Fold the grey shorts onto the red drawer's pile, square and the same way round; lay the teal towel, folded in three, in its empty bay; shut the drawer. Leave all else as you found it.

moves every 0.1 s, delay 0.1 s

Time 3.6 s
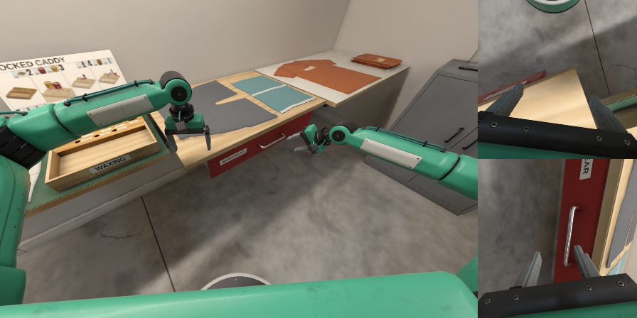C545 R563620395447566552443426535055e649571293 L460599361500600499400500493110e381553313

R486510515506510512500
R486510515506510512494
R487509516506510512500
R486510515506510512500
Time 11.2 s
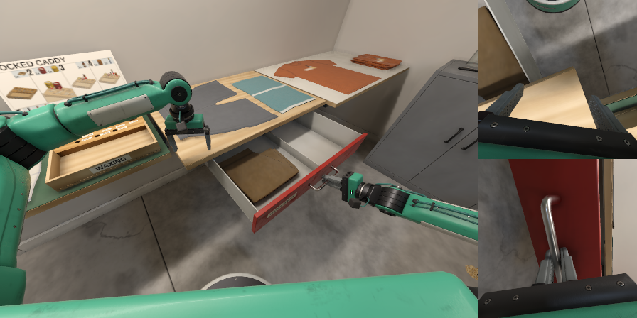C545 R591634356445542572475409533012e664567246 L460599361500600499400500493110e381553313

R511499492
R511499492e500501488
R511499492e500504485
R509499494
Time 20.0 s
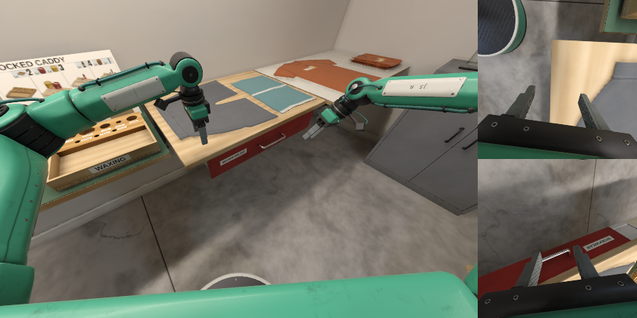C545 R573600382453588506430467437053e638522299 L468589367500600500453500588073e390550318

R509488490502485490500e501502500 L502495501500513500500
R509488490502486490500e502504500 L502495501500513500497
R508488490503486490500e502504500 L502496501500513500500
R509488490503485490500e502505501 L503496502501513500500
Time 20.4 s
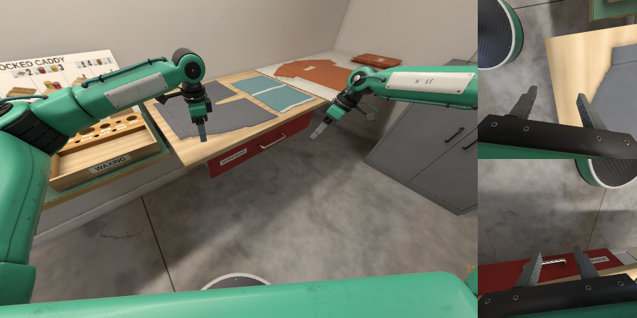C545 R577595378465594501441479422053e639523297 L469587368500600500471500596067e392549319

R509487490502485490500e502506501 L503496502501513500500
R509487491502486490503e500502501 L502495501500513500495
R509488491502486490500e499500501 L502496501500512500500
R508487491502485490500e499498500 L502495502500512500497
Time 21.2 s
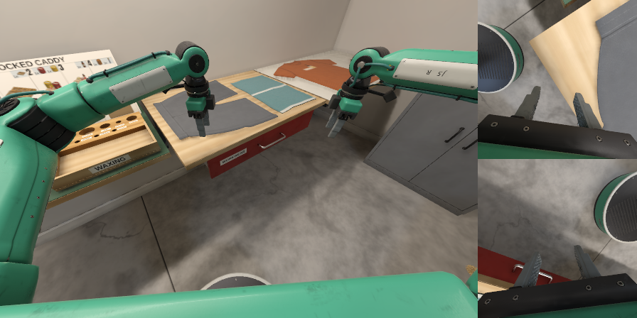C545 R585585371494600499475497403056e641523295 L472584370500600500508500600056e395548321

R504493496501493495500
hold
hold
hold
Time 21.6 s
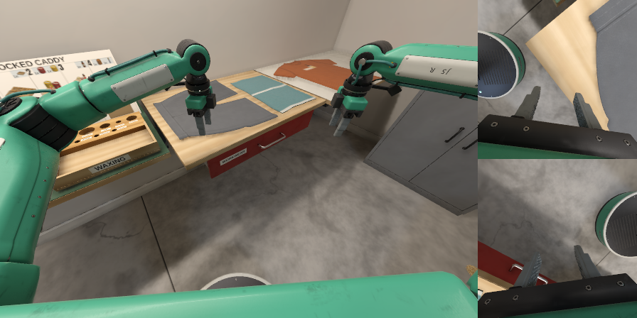C545 R587583370500600500484500401056e641523294 L472583371500600500516500599056e396547321

hold
hold
R498499499 L499499498
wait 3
L499499499 B501499501
B504496505
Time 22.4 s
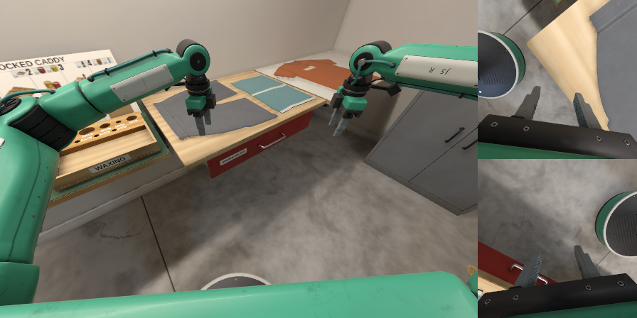C545 R586583370500600500484500401056e641523295 L472583370500600500515500599056e396547321

B509491510
R500500500 B515485517
B520479523
B525474530
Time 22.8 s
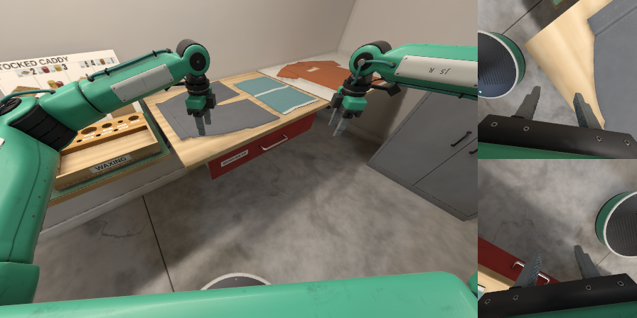C545 R586583370500600500484500401056e641523295 L472583371500600500515500599056e396548322

L500499499 B531469535
B536465540
B539461545
B543458549
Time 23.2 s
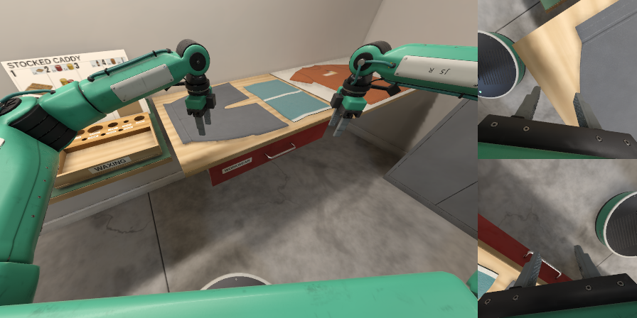C545 R586583370500600500484500401056e641523295 L472583371500600500515500599056e396548322

B546455552
B549452555
B551451558
B553450559
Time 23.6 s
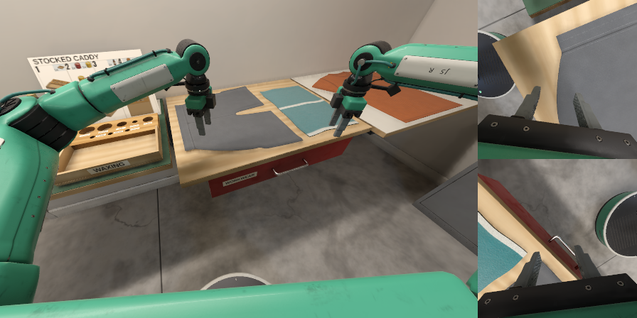C545 R586583370500600500484500401056e641523295 L472583371500600500515500599056e396547322

B553449560
B553448560
B553449559
B552451558
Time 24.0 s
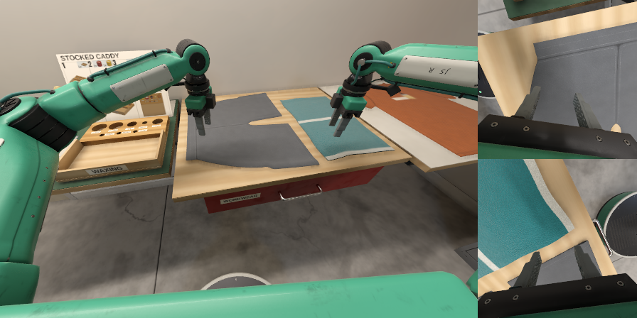C545 R586583370500600499484500401056e641523295 L472583370500600500515500599056e396547321

B550453556
B547455553
B544457550
B540460546
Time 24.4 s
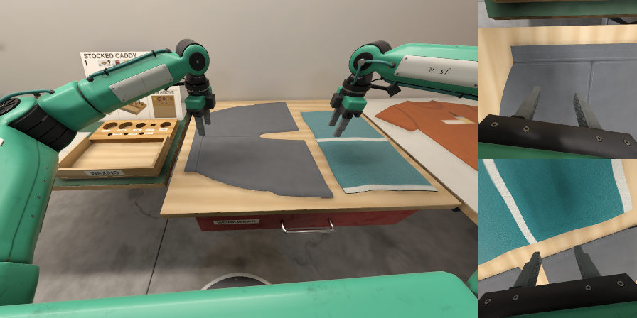C545 R586583370500600499484499401056e641522294 L472583370500600500515500599056e395547321

B536464541
B531469536
B526474531
B521478525
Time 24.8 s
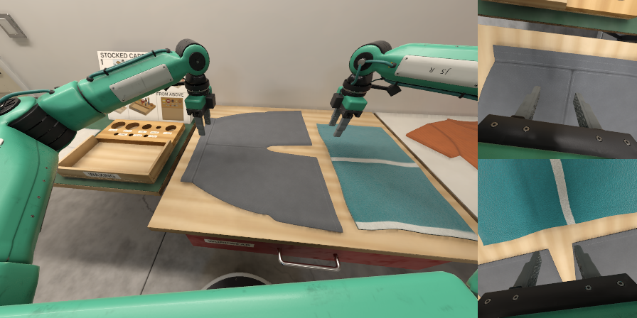C545 R586583370500600499484499401056e640522294 L472583370500600500515500599056e395547321

B516483518
B510489512
B505495506
hold
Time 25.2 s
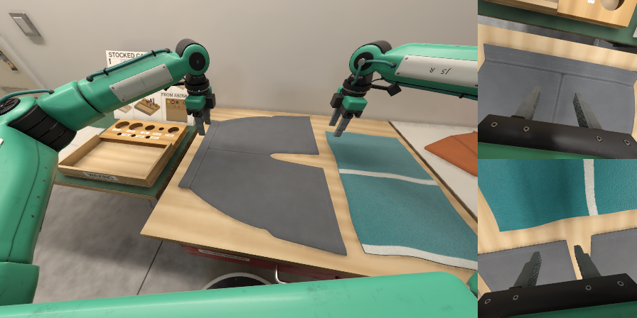C545 R586583369500600499484499401056e640522294 L472583370500600500515500599056e395547321

hold
hold
hold
hold
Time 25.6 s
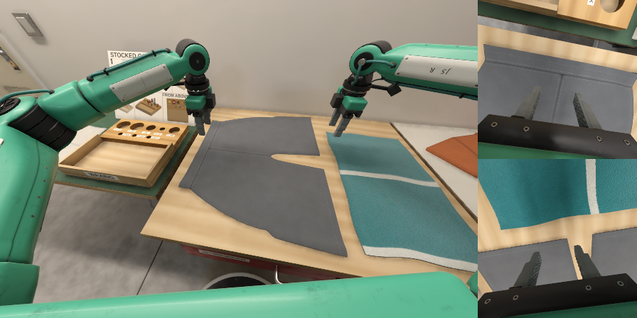C545 R586583370500600500484500401056e641523295 L472583370500600500515500599056e396547321

hold
hold
R499502509 L499502507
R499506520 L499506516
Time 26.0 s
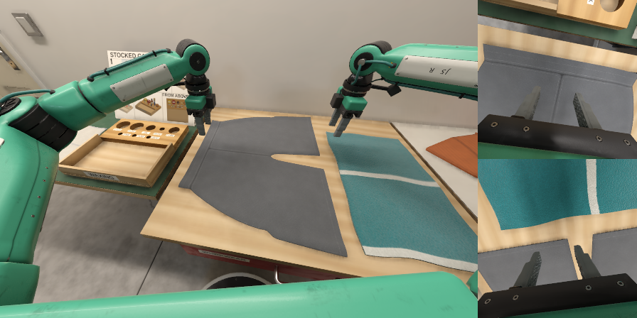C545 R586583370500600500484500401056e641523295 L472583371500600500515500599056e396547321

R499510529 L500510523
R499510533500500500503 L500511526
R499511536 L500512529
R499512539 L499512532500500500503
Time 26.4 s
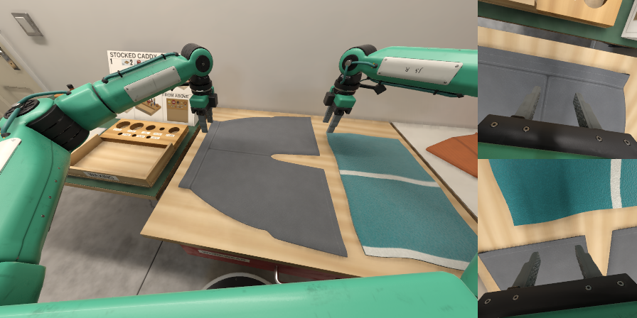C545 R586587383500600499483499401059e635523302 L472587381500600500515501599056e400549323

R499513542 L500513533
R499514543e468509532 L500514534501500500500
R498514542 L500514533
R498512540 L499513532
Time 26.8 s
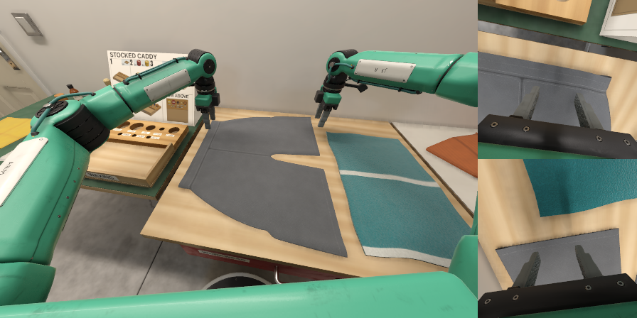C545 R586594401500600499484499401059e624527314 L473594395500600499516501599059e409552327

R499511538 L500512530
R499510535 L500511528e531500507
R499509530 L500509524
R499507524 L499506519
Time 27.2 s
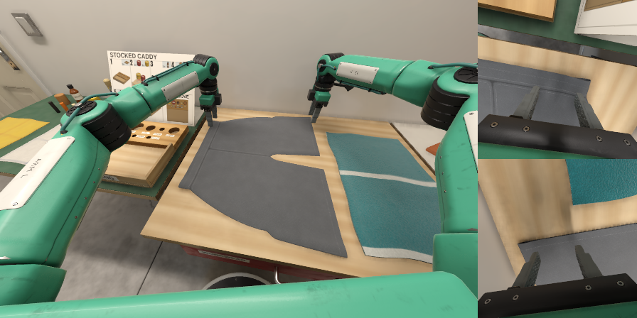C545 R586599416500600499484499401059e610534325 L473599408500600499515501599059e420553330

R499504513 L499504510
R499500504
hold
hold
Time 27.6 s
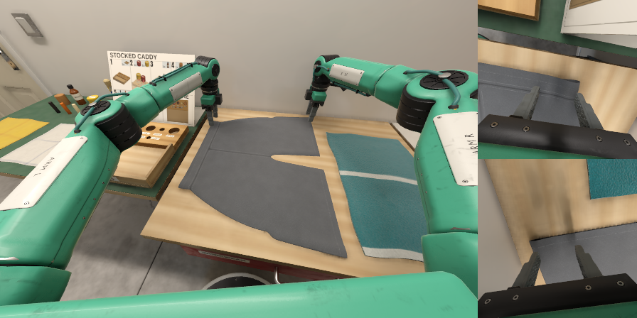C545 R586601422500600499484499401059e603538330 L473601412500600500516500599059e427554331

hold
hold
R500507502 L500507500
R500514505 L501515501
R499516504 L501517501
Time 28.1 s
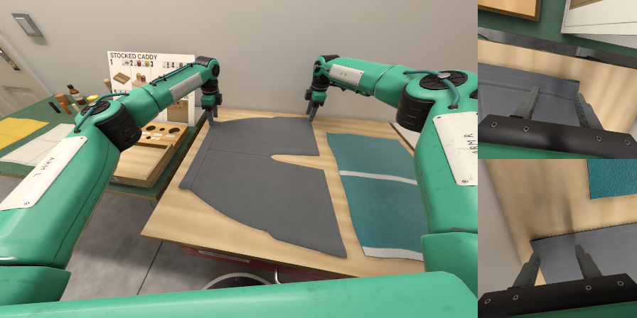C545 R586602422500600499483500401059e602539331 L473602412500600500515500599059e427554331

R499511501 L499512499
R500506498 L499506498
R500503498 L499504498
R499502498
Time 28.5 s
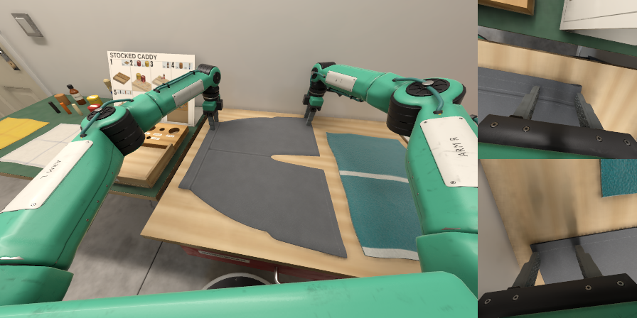C545 R586608424500600499484499401059e601542332 L473608413500600500515500599059e427557331

R499501499 L499501499
hold
hold
hold
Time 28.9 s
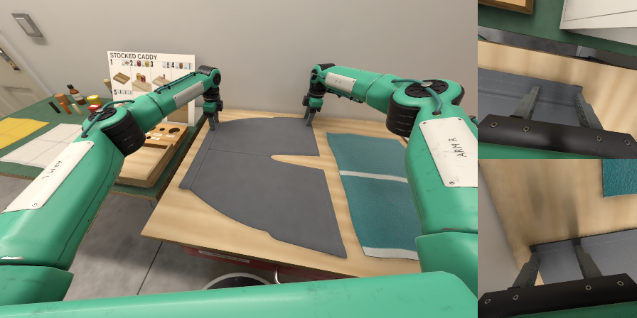C545 R586609424500600499483499401059e601543332 L473609413500600500515500599059e427558331

hold
R499501498 L499501498
R499502498 L499503498
hold
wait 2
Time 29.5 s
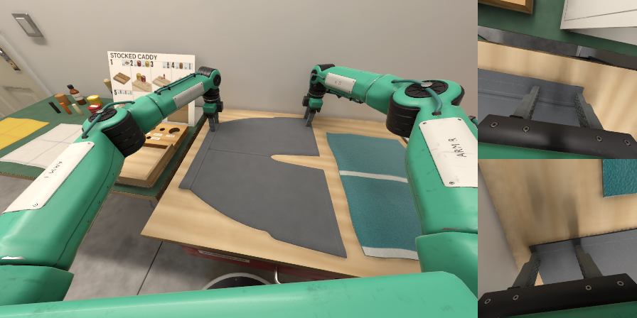C545 R586609424500600500483500401059e601543332 L473610413500600500515500599059e427558331

L499501499
R499501498500500500493 L499502499500500500493
R499501496 L499502497
R499501495500500500490 L499502495500500500490
R499501494 L498501494
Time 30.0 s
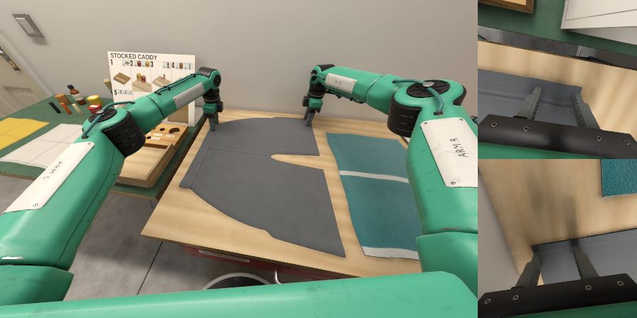C545 R586609423500600500483500401046e601543332 L473610413500600500515500599046e427559331

R499501494500500500490 L498501494500500500490
R499501493 L498502493
R499501494500500500492 L499502494500500500492
R499501494 L498501494
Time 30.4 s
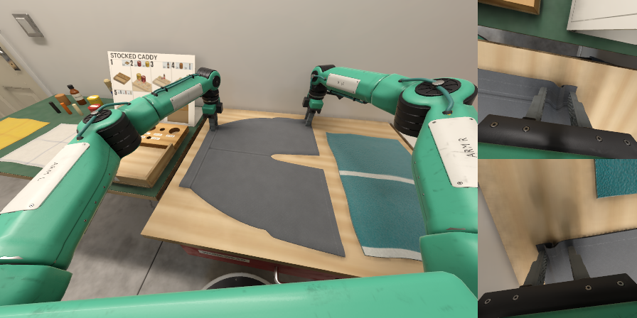C545 R586609421500600500483500401028e604542331 L473610411500600500515500599028e424559331

R499501494500500500492 L498501494500500500492
R499501493 L498501493
R499501493500500499492 L498502494499500500492
R500501493 L498502494
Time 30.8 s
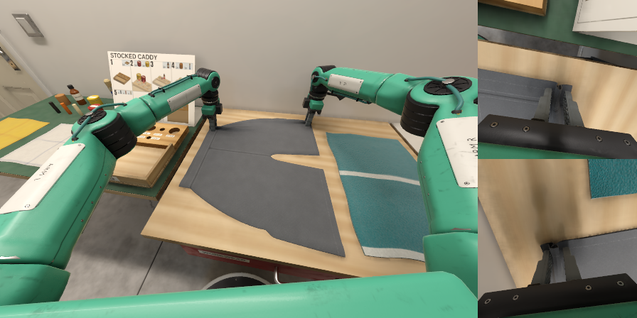C545 R585609420500600500483500401013e606540329 L472610409500600500516500599013e421559330

R500501494499500500493 L498502494500500500494
R500501495499500500493 L498502494500500500494
R500501496
L499502497
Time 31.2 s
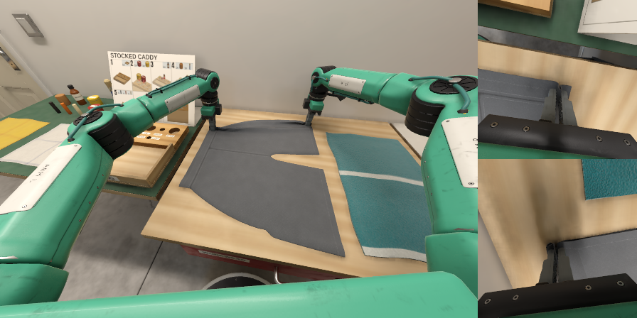C545 R585609418500600500484500401005e608540329 L472610407500600500516500599007e419559330

hold
R500501498
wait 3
R500488496 L499496497
R499475492 L499489496
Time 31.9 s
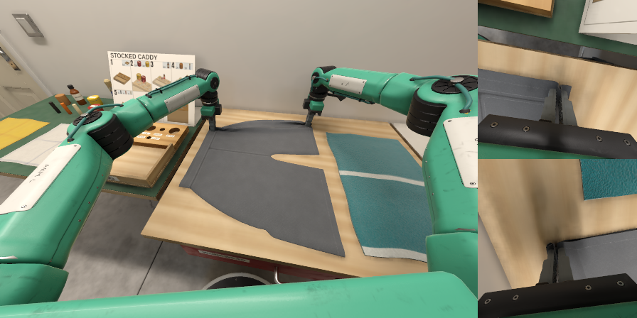C545 R585609418500600500483500401005e608539328 L472610407500600500516500599007e419560330

R498465489 L499485495
R497463486 L499484494
R497463484 L498484494
R496463482 L498484493e498490499
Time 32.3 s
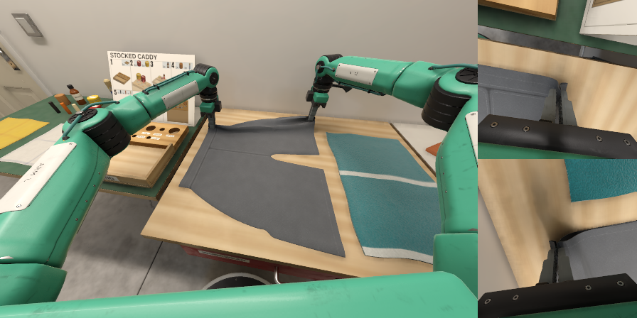C545 R585597414500600500483500401005e612533325 L472605405500600500516500599006e418557329

R496462479e506479487 L498484492
R495462476 L498484492
R494461475 L498483491
R494465473 L498485490
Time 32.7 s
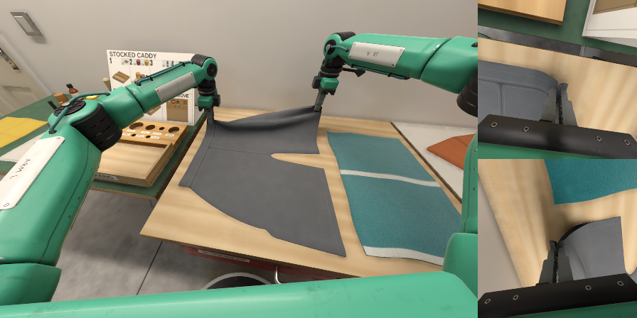C545 R583581406500600500484500401005e616523318 L472597403500600500516500599006e415552329

R495466472 L498485491
R495468471 L498485490
R494470470 L498486490
R494472470 L498487490
